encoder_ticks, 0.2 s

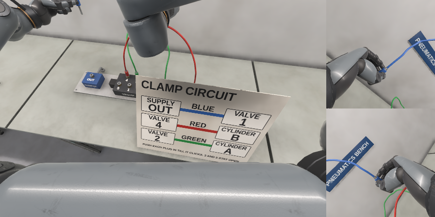R joints 114 45 -90 114 -148 95 12, 591 25 388, 89 45 -11, 45 -89 0, 8, tips 17 37 122, 25 61 124, 6 60 123, -14 43 57. L joints 22 72 -10 96 119 -25 46, 684 321 320, 34 -94 -10, -94 -34 3, 9, tips 17 -34 122, 25 -61 124, 6 -59 123, -14 -43 57. Torso joints 683. Base. Head 0 62. Camera 115 0 559, 47 0 -88, 0 -100 0
3348,2557,1028,3347,368,3134,2189,8,17,37,122,25,61,124,6,60,123,-14,43,57,2300,2872,1934,3142,3401,1761,2572,9,17,-34,122,25,-61,124,6,-59,123,-14,-43,57,683,0,0,2048,2048,2752

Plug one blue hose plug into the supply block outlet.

3348,2556,1028,3346,368,3134,2189,0,20,59,112,24,48,120,6,50,118,-14,43,57,2299,2873,1934,3143,3401,1762,2573,0,21,-58,112,24,-46,119,6,-49,118,-13,-42,58,683,0,0,2048,2048,2752
